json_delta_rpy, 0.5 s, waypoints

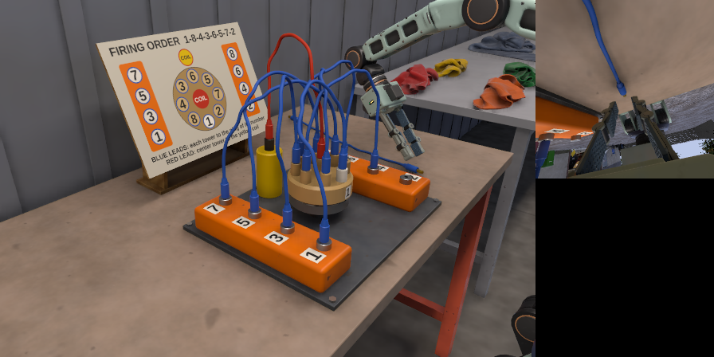R 506 -46 859, -68 14 -72, -20 -98 0, 32. Base. Camera 93 1004 1311, 58 -68 -45, -76 -65 0

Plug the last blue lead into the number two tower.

{"arm": {"position": {"x": -0.5, "y": -1.3, "z": -35.7}, "rotation": {"roll": 0.4, "pitch": 0.3, "yaw": 0.5}}}
